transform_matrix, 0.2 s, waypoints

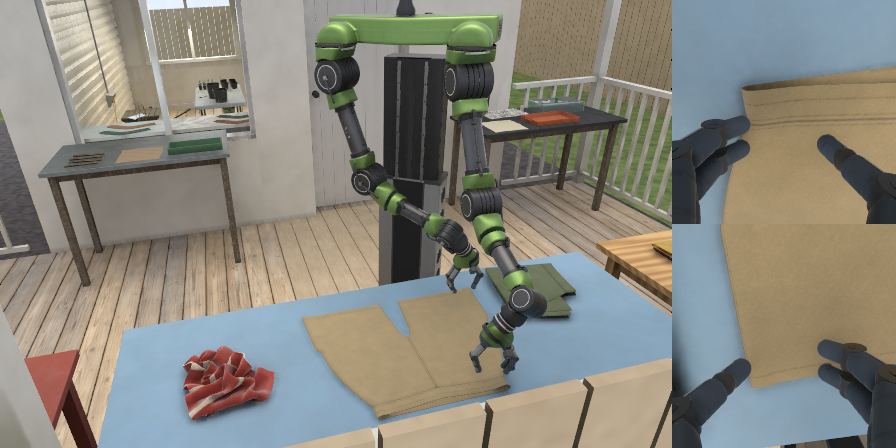R 128 277 852, 0 0 -100, 56 -83 0, 57, tips 0 -37 145, 12 37 146, -12 37 146. L 499 438 852, 0 0 -100, 45 -89 0, 57, tips 0 38 145, 12 -37 146, -12 -37 146. Base. Camera 1614 518 1857, -80 -40 -45, -43 90 -4
right matrix: 0.830 0.558 0.004 0.128 0.558 -0.830 -0.001 0.277 0.003 0.003 -1.000 0.852; gripper: 0.057; thumb: 0.000 -0.037 0.145; index: 0.012 0.037 0.146; middle: -0.012 0.037 0.146
left matrix: 0.892 0.452 -0.001 0.499 0.452 -0.892 -0.001 0.438 -0.001 0.001 -1.000 0.852; gripper: 0.057; thumb: 0.000 0.038 0.145; index: 0.012 -0.037 0.146; middle: -0.012 -0.037 0.146
base: 0.000 0.000 0.000

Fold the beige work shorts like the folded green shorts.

right matrix: 0.830 0.558 -0.005 0.128 0.558 -0.830 -0.004 0.276 -0.006 0.000 -1.000 0.843; index: 0.012 0.036 0.146; middle: -0.012 0.036 0.146
left matrix: 0.892 0.452 0.000 0.498 0.452 -0.892 -0.001 0.435 -0.001 0.001 -1.000 0.843; index: 0.012 -0.036 0.146; middle: -0.012 -0.036 0.146
